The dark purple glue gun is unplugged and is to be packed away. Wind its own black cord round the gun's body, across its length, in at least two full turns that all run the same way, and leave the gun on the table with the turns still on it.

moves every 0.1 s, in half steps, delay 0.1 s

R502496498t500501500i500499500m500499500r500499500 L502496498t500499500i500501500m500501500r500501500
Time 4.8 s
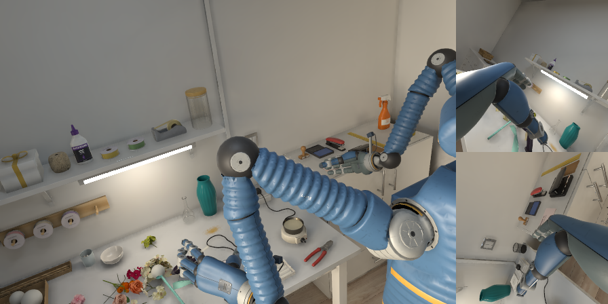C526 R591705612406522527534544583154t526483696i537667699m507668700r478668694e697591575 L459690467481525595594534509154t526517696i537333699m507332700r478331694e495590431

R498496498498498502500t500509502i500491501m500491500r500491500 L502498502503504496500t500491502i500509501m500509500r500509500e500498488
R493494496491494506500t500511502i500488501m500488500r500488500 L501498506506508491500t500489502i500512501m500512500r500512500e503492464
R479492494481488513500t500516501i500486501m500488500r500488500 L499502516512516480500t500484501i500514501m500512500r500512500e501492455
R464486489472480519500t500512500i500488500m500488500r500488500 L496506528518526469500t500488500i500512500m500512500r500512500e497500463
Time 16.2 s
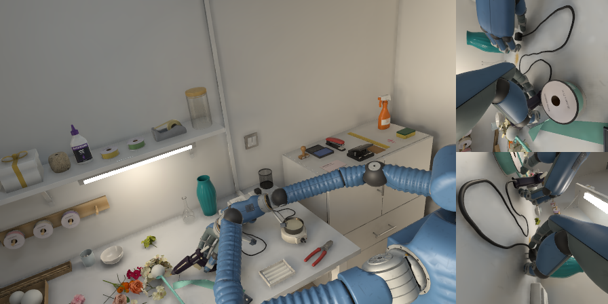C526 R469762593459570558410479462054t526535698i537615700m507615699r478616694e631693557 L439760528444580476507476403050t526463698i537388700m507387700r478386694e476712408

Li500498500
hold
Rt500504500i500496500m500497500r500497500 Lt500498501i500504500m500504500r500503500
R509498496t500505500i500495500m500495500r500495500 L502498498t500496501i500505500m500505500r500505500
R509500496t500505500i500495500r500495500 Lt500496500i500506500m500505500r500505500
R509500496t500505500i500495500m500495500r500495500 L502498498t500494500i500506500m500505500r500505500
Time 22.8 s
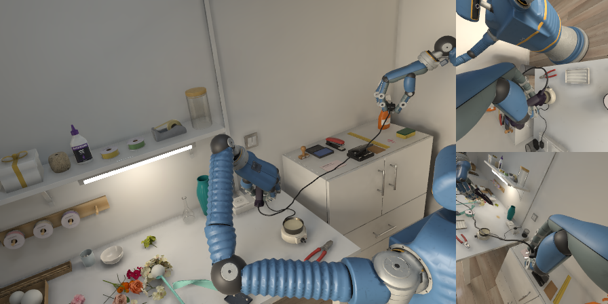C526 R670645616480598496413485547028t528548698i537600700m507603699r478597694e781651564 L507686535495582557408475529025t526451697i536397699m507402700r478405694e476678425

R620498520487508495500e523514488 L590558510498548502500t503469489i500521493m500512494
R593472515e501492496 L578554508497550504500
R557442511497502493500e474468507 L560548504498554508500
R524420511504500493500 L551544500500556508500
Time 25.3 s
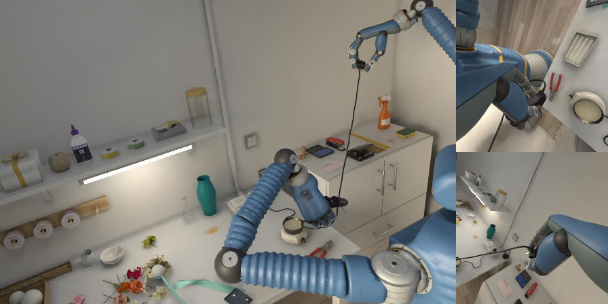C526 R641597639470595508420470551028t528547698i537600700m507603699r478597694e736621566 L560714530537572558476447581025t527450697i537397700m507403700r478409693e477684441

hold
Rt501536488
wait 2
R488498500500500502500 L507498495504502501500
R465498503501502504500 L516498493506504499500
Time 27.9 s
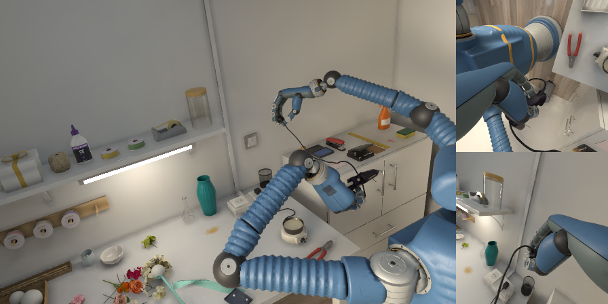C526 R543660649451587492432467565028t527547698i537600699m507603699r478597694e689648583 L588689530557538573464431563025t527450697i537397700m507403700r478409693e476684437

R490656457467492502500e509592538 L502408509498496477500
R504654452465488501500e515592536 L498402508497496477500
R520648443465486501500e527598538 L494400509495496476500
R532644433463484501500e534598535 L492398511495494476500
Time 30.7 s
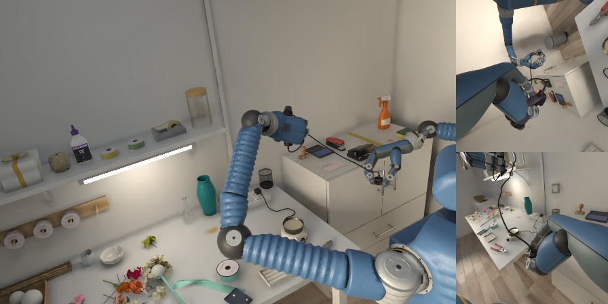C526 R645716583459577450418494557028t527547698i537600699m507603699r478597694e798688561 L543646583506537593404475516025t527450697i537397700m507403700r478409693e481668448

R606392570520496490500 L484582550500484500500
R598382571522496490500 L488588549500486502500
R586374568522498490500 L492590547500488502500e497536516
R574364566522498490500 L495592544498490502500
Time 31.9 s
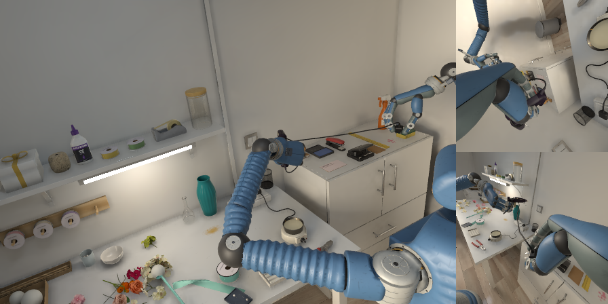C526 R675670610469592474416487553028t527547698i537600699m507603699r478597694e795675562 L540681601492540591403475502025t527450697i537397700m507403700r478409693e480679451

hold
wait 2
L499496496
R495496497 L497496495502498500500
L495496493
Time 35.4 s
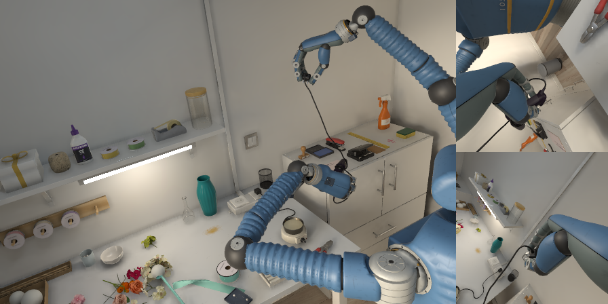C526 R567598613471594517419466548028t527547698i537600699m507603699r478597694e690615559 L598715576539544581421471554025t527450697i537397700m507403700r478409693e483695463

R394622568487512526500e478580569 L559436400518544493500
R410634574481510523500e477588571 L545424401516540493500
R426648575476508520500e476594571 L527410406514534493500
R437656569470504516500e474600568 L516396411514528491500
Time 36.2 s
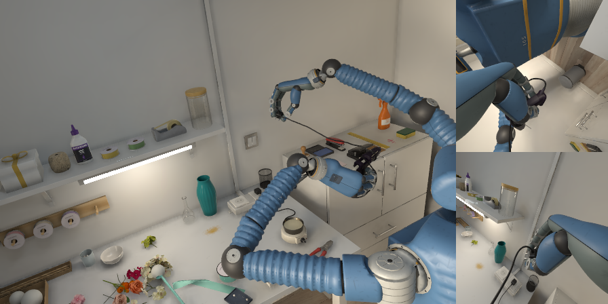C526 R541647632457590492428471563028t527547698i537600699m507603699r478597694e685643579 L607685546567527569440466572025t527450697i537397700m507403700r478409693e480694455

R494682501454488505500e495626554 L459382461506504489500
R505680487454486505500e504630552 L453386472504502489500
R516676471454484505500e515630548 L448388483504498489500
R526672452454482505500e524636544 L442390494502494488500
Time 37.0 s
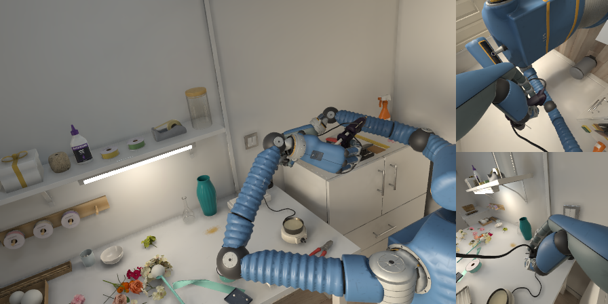C526 R546704616457571444418497558028t527547698i537600699m507603699r478597694e700685595 L587650542567519572434471569025t527450697i537397700m507403700r478409693e478686447

R576602377472490507500e600606512 L423410539497474493500
R591586372476492507500e618592503 L421418549497470495500
R608562371482496507500e631566496 L421430559496466497500
R623542376e641540488 L421440568496462499500
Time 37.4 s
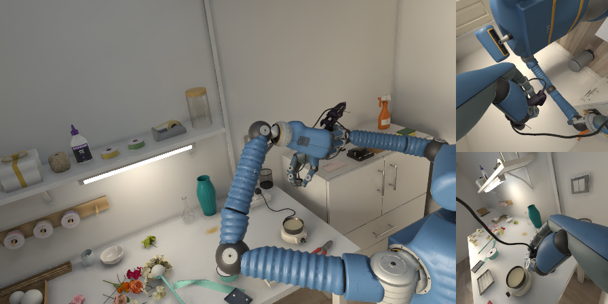C526 R557718598456561434417499556028t527547698i537600699m507603699r478597694e715698596 L575638548558519579425474561025t527450697i537397700m507403700r478409693e478681447

R639518389496498501500e649516479 L421458576494460501500
R651500408502498498500e649494471 L424478583494458501500
R662480435507498495500e646480462 L429500588493456503500
R669464461512496490500e640474455 L437520589493456503500
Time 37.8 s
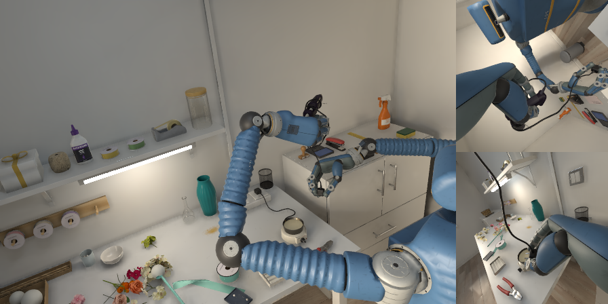C526 R583721579452559436419497558028t527547698i537600699m507603699r478597694e750700591 L560633563538524589413477543025t527450697i537397700m507403700r478409693e480673447

R672448488517494487500e626468450 L445536589493460505500
R667434509519494486500e613466447 L452550586493462505500
R662420529524494484500e596458448 L463564582493466505500
R653410541526494485500e575460454 L472576578493470503500
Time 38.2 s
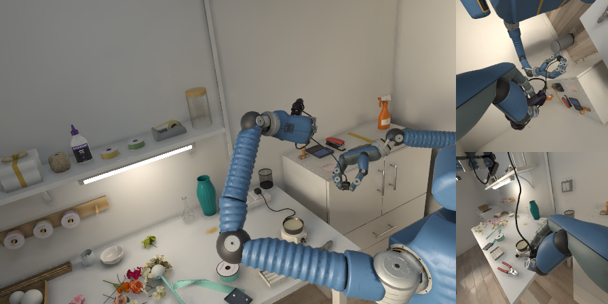C526 R611712579455569443419495558028t527547698i537600699m507603699r478597694e773693581 L551641579517530594406476525025t527450697i537397700m507403700r478409693e480671448

R643398551528494483500e559460461 L481584572493474503500
R633386559528494483500 L486592569493476503500
R617374567532494484500 L493600566493480503500
R602364570534494484500 L499608563494482501500
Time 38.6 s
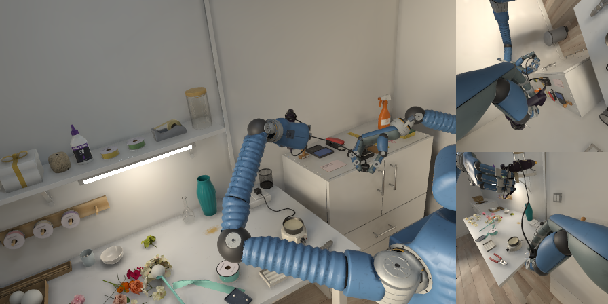C526 R634696589462581455418492556028t527547698i537600699m507603699r478596694e784686573 L548657591503535594404475513025t527450697i537397700m507403700r478409693e481673450

R581360574536496485500e473440511 L504612560494484501500
R561362573533496486500e457442522 L507612556494486501500
R541384561529496488500e452450525 L507592544
R524414544522498492500 L506566532498494500500
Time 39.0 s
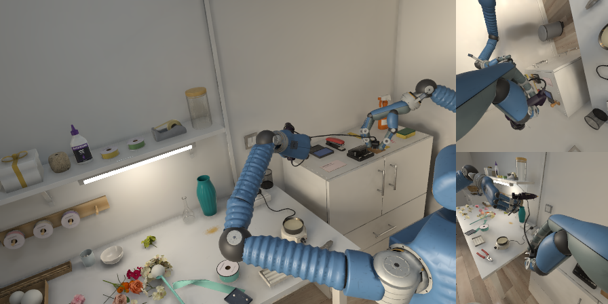C526 R646675603468590470416488553028t527547698i537600699m507603699r478597694e780677575 L549676601496539592403475506025t527450697i537397700m507403700r478409693e481676454

R512448523513498495500 L501534515
hold
hold
hold
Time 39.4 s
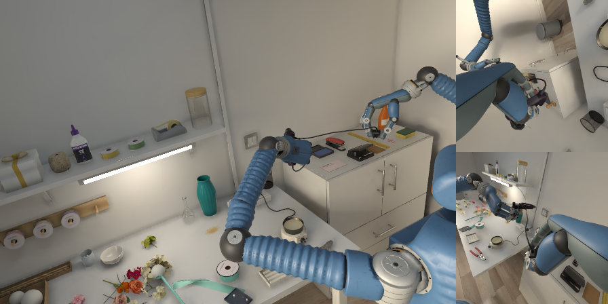C526 R648670606471592475415488552028t527547698i537600699m507603699r478597694e778674576 L549681603495539592403475505025t527450697i537397700m507403700r478409693e481678455

R498496498502500500500
L498496498
R499500496498502502500 L497496495499498504500
R498506489489504504500 L491496494500500510500
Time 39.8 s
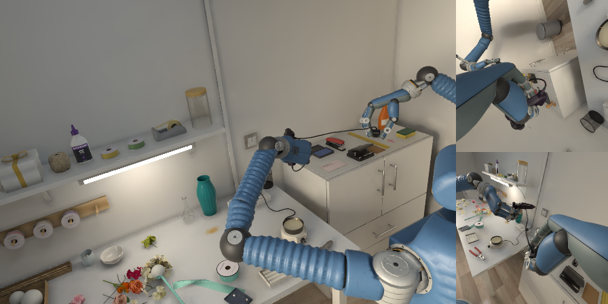C526 R647670606471592475416487552028t527547698i537600699m507603699r478597694e778674576 L549681604495539592403474505025t527450697i537397700m507403700r478409693e481678455

R495518483476510507500 L481494494502500523500
R489534471458516514500 L471494492502502539500
R481546463443522517500 L461492492502502551500
R477552454435524519500 L455490491500504559500e516456520
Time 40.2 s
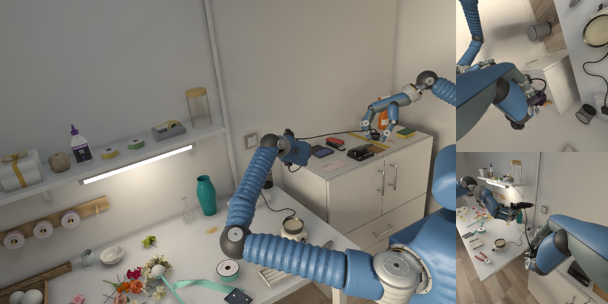C526 R645674602463584460421494561028t527547698i537600699m507603699r478597694e782678574 L544681603489537592410456506025t527450697i537397700m507403700r478409693e482673455

R468550449431524521500 L451488492499504563500e516456520
R461546443428522522500e532554482 L449486492499504565500e518456520
R453538438428520524500e526552485 L447484491501504566500
R446532432426516524500e518552489 L446482493501506566500
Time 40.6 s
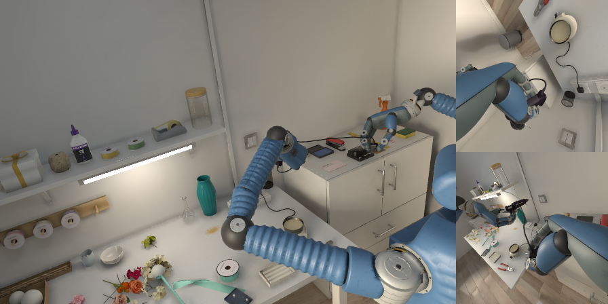C526 R638681592448557437429511569028t527547698i537600699m507603699r478597694e788686570 L536679602480530593433426509025t527450697i537397700m507403700r478409693e485666457

R443524429426514524500e516548491 L444480495499506565500
R437518430425512526500 L444476495499508565500
R434514434427510526500 L445474497499508565500
R433510437427508528500 L449474498499510567500
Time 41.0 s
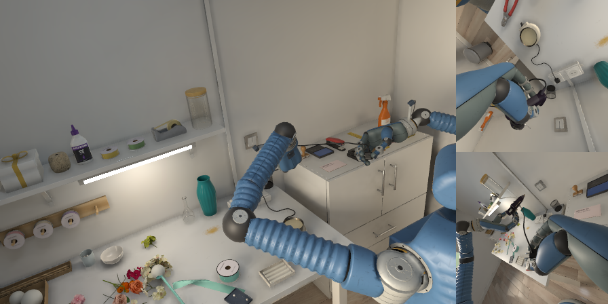C526 R629683581438524425430528566028t527547698i537600699m507603699r478597694e790691569 L527676602476522594462408512025t527450697i537397700m507403700r478409693e486660457

R432506443427506528500 L451472502501512567500
R432502452427506528500 L452468505502512570500e511482506
R433496460429506528500 L454466505503512568500
R437492467431506527500 L460464504503514566500
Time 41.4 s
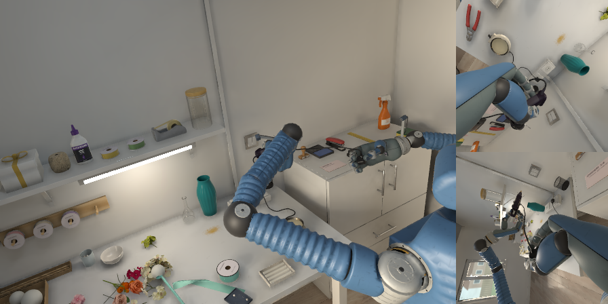C526 R616681571436476427425542551028t527547698i537600699m507603699r478596694e787703571 L518671603478510597508401512025t527450697i537397700m507403700r478409693e488655456

R440488472434506525500 L464464505503514564500
R446482477436506526500 L471464504504514562500
R447478479438504526500 L473464505504514560500
R448472485438506526500 L478464506504516560500
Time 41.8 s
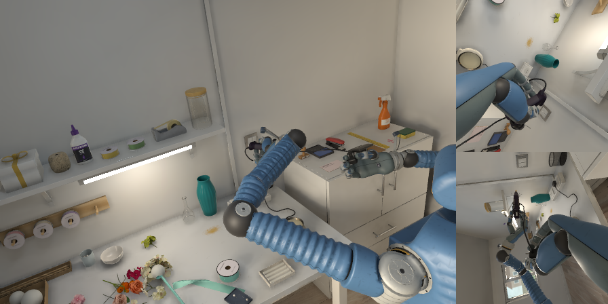C526 R606677568441442443419547536028t527547698i537600699m507603699r478597694e778720574 L513665604485501599545411508025t527450697i537397700m507403700r478409693e488653454

R449464492437506528500 L480460506504518562500
R452456496435506528500 L487462505503520564500e491508484
R456452503435506528500 L489464506505520564500
R464448509435504528500 L497466505505520564500
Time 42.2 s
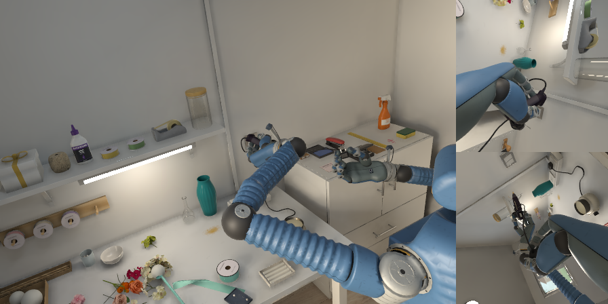C526 R599670569449421466414545524028t527547698i537600699m507603699r478597694e766740574 L511660606496496600572430500025t527450697i537397700m507403700r478409693e487652451

R467442520433506529500e341662448 L503466507507522567500
R472434527431506531500e328642445 L511468506505524568500
R478430538431506531500e320618443 L517470506504526570500
R484428548429504528500e322586452 L522474502504526570500
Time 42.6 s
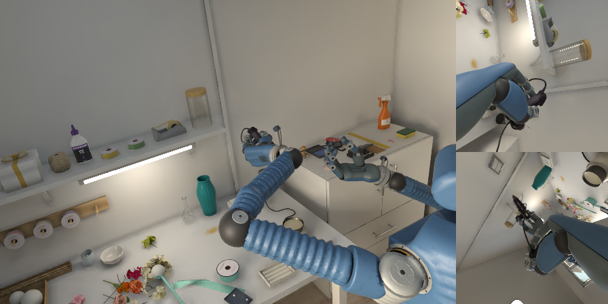C526 R593658575464407505407536510028t527547698i537600699m507603699r478597694e735770565 L512654608514496599594469485025t527450697i537397700m507403700r478409693e484655444

R489430555431502527500e329556459 L531478500506528571500
R494434562430500525500e338528473 L535480497506528571500
R498438569432498523500e356498493 L542484496504528570500
R499444575432496521500e377472514 L546488495504528570500
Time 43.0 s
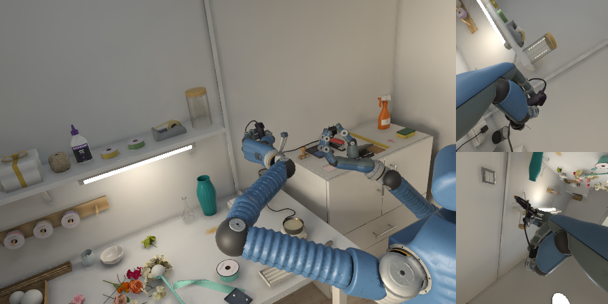C526 R592648587477412542403525498028t527547698i537600699m507603699r478597694e708777560 L518651608531503595594510469025t527450697i537397700m507403700r478409692e482657438

R502448580433494519500e408442543 L551494492502528570500
R499456584434492515500e439414567 L553498490502528570500
R501464586434492513500e471394584 L556506487502526572500
R502474590434490511500e498382589 L558514485502526572500
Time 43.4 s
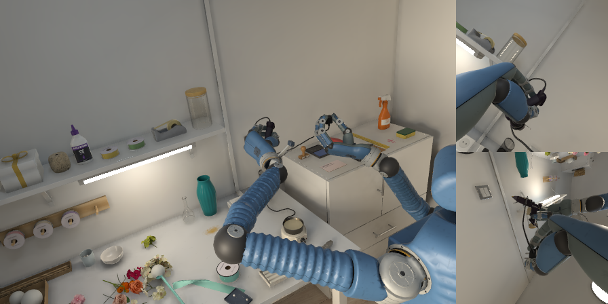C526 R591642603482432571402513487028t527547698i537600699m507603699r478596694e696765569 L527652607542518589576546454025t527450697i537397700m507403700r478409692e481658433

R501488594434488511500e521380586 L560520484502524572500
R501498596435488509500e539382581 L561528482499520573500
R501512598436488505500e549386571 L562534478497518573500
R497522595434488503500e551390561 L562542478497516575500
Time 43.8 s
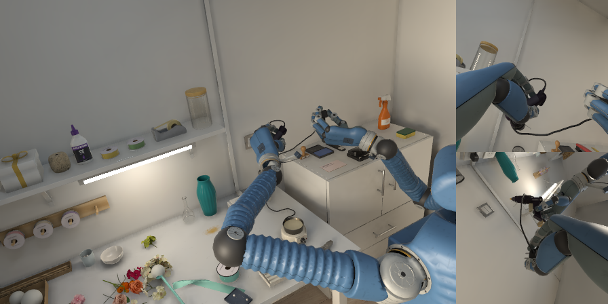C526 R590644620479462590402501478028t527547698i537600699m507603699r478597694e700745583 L537659604541537583544572446025t527451697i537397700m507403700r478409692e482656430

R492532590434486501500e545404548 L560548477495516575500
R487540585435486499500e541410539 L553556480495514576500
R482546578437488498500e540408535 L549564481493514576500
R480548569438490494500e542402533 L542568482491512576500
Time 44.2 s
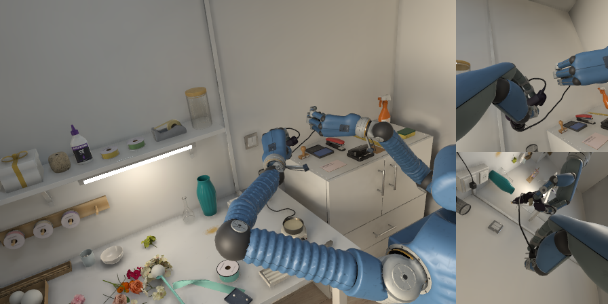C526 R587653635473498596404492473028t527547698i537600699m507603699r478596694e707729590 L545669601528554579504582443025t527451697i537397700m507403700r478410692e485648429

R478550561440492492500e541400529 L538572483489512575500
R475552552440492492500e536400524 L532572482487510577500
R475554544442492492500e525398519 L524574482485510576500
R474558536443494490500e520406514 L516574481482508578500
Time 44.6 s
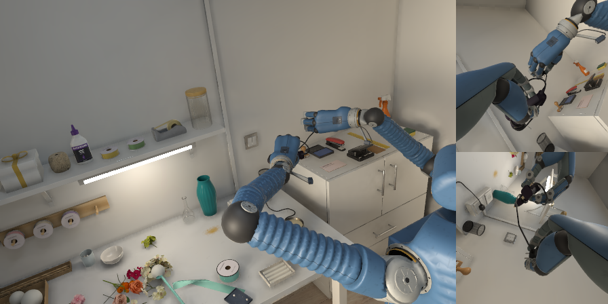C526 R582665644470532590405487473028t527547698i537600699m507603699r478597694e712712595 L549683598506566575466572439025t527451697i537397700m507403700r478410692e493633431

R474562529443494490500e508410510 L508574479478506577500
R471566523445496491500e499416506 L501572476474506576500
R470570518445496491500e489430504 L493568474471504574500
R469576514445498491500e467454500 L485568473467504573500e618406542
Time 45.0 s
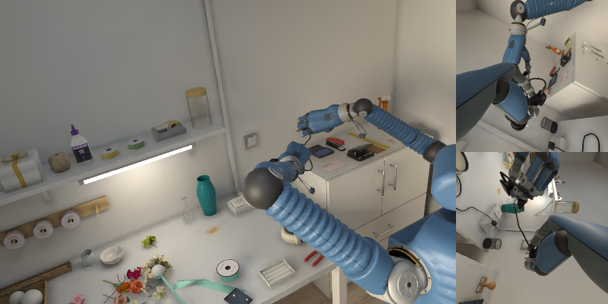C526 R577676648472558577404486475028t527547698i537600699m507603699r478597694e713700596 L549695595482571568441547435025t527451697i537397700m507403700r478409692e508616434

R465580511445498491500 L479564471465504571500e680394567
R460582508447500491500 L474564468461504570500e695404576
R454584505449500492500 L471566462454506574500
R458578504455502491500 L467554463456504569500
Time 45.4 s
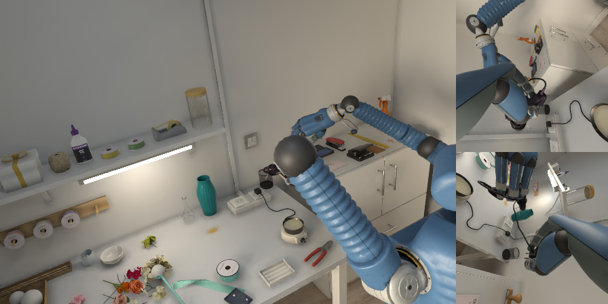C526 R571692649476581554403485479028t527547698i537600699m507603699r478597694e706693596 L544707590458572556428511432025t527450697i537397700m507403700r478409693e531600441

R467562502465502493500 L474536468465502552500
R478542500478502496500 L482520478477500534500
R486520497490502498500 L491510486
hold
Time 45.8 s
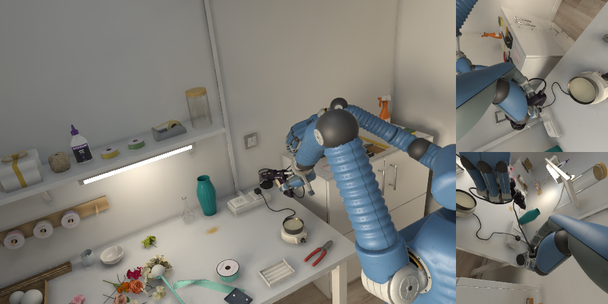C526 R565703648480592535403485483028t527547698i537600699m507603699r478597694e694693594 L538713585439566543428476435025t527451697i537397700m507403700r478409693e562590452

R500498498
hold
hold
R489500492502500500500 L494498489500498500500
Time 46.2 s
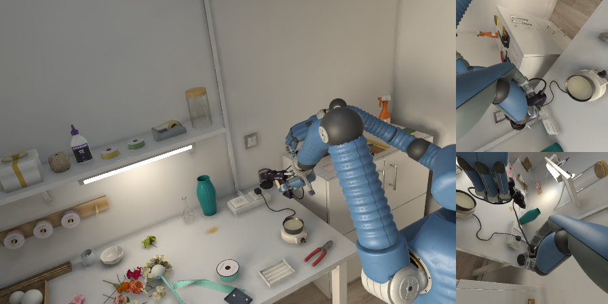C526 R565703648481591535402486484028t527547698i537600699m507603699r478597694e694693594 L538714585438566543428475435025t527451697i537397700m507403700r478409693e563590452

R473504484504500501500 L484500476500496500500
R442510466508500502500 L466504454498492498500
R416514450512500502500 L450506437498488498500
R394520438516500503500e434516485 L438510424497484495500
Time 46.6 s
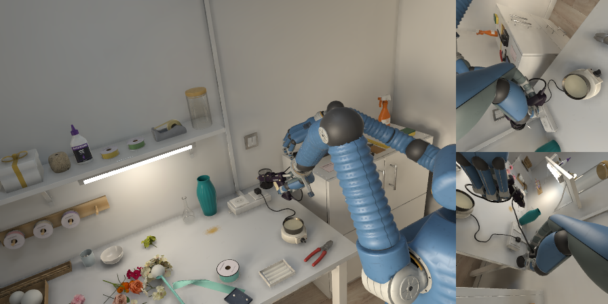C526 R560705646480591537402485484028t527547698i537600699m507603699r478596694e692693594 L535714580438567541430475434025t527451697i537397700m507403700r478409693e563589450

R387524432518500504500e427518479 L435514419499482496500e487502483
R385532432518498504500e423524476 L435522419497482495500e481500482
R387538434518498504500 L438526422496484497500e482500490
R391546435517498506500 L439530427496484499500e479504494
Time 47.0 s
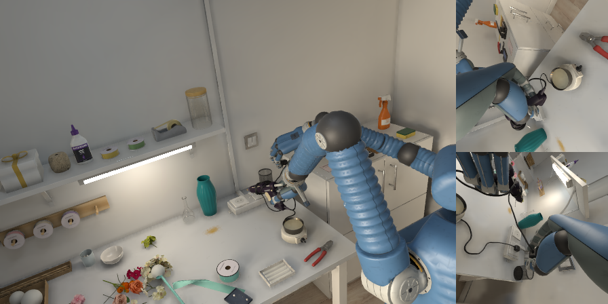C526 R538711634480586547402487483028t527547698i537600699m507603699r478597694e678695590 L522719566437569534435477427025t527451697i537397700m507403700r478409693e558588442

R393550435517498506500 L441534427494484499500e480506500
R395554436517498506500 L443538429494484499500e481508504
R397558436517498506500 L442540431496484499500e478508508
R399560435515498505500 L444544434496486497500e475510513
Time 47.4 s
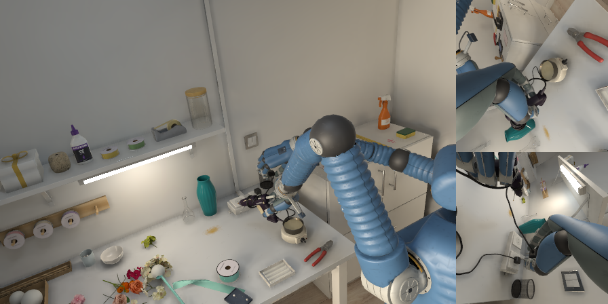C526 R520720625479581554403487482028t527547698i537600699m507603699r478597694e666699584 L512726553435571527441476423025t527451697i537397700m507403700r478409693e553589438

R399564435515498505500 L446546434496486497500e474514517
R401566435515498505500 L448548436496486497500e470514518
R403570435515498505500 L450550437496486499500e465518522
R405570436515498507500 L451552441496486499500e462520525
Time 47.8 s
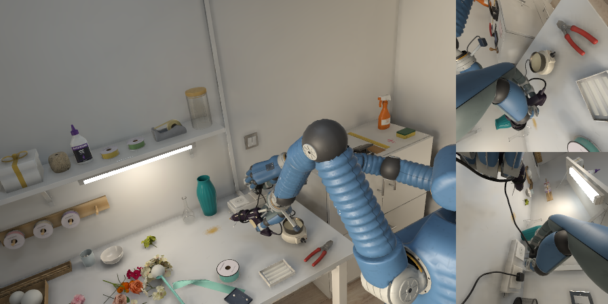C526 R503731615478577560403487481028t527547698i537600699m507603699r478597694e653703577 L502735542435573522447477419025t527451697i537397700m507403700r478409693e548591438

R411570437513498507500 L454554444496486499500e460522529
R420570441511496504500 L460552457496488499500e464524536
R431568447509494504500 L469550471495488497500
R442564454507490504500 L480546488495490497500
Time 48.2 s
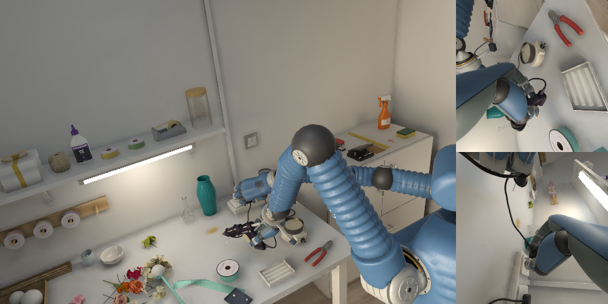C526 R488743605477572565403487479028t527547698i537600699m507603699r478597694e642708567 L495745534436575516452476416025t527451697i537397700m507403700r478409693e542594440

R453562460503488505500 L489540502497490495500
R462556466501488504500 L494536509497492495500
R466550469501488504500 L497534514497492495500
R469542469502488502500 L498532512499492496500
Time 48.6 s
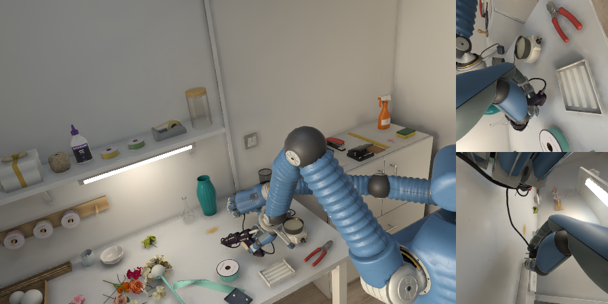C526 R480754600472571564405487473028t527547698i537600699m507603699r478597694e637713561 L493752535438578510455476414025t527451697i537397700m507403700r478409693e539597448

R471536472500488502500 L500530510498494498500
R476528477500490502500 L498526508500494498500
R478524477500492502500 L500522508500496498500
R483520482 L501518506500496498500
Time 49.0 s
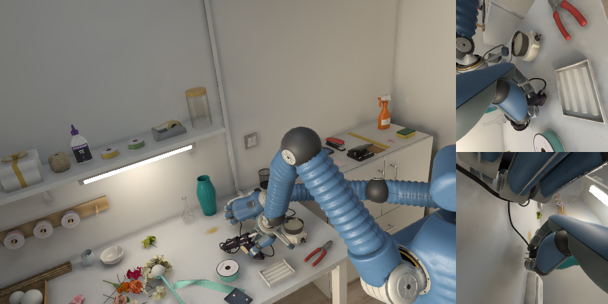C526 R475759596468571563406486468028t527547698i537600699m507603699r478597694e634715558 L492757536439579507458476412025t527451697i537397700m507403700r478409693e538599453

R489516485500496500500 L501512506500498498500
R494508489500496500500 L501506504
R499504494 L502502502
R501500494 L502500500500500500500
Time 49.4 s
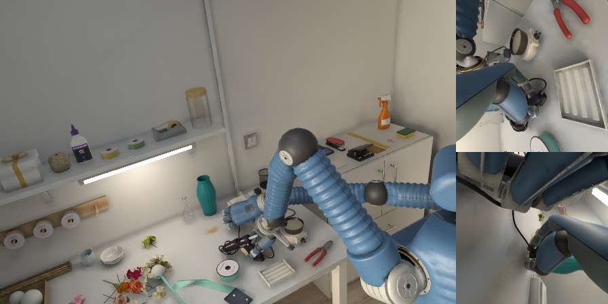C526 R472762594467571562407487466028t527547698i537600699m507603699r478597694e631716555 L492760537440580506459476412025t527451697i537397700m507403700r478410692e536601456

hold
hold
hold
R507488497 L502494498501500504500
R511478496498500500500 L504492499502500509500
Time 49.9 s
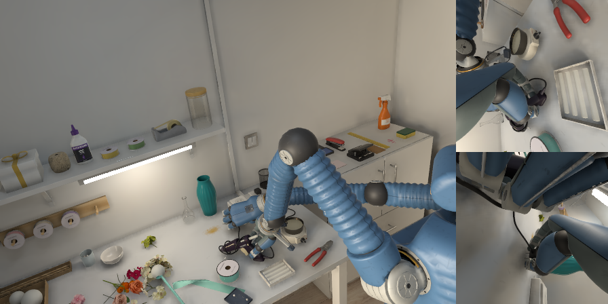C526 R472763593467571562407487466028t527547698i537600699m507603699r478597694e631716554 L492761537439579506459476412025t527450697i537397700m507403700r478410692e537601457

R517458497496500497500 L506486499505500517500
R523442497493500494500 L508482500509500524500
R527428497491500492500 L511476498512500533500
R529422498491502492500 L508472500513502537500
